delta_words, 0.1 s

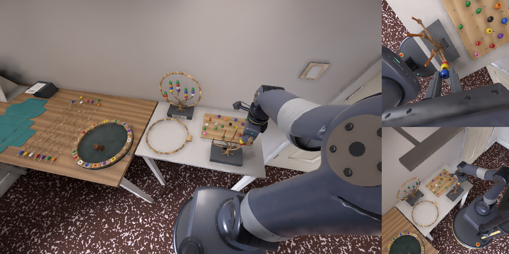R 238 504 315, 0 100 -1, 44 1 90, 19. Base. Camera 714, 0 81 59, 100 0 0

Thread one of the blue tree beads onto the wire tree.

R right 1 down 14 near 1 tipaway 0 close 10 B500500500
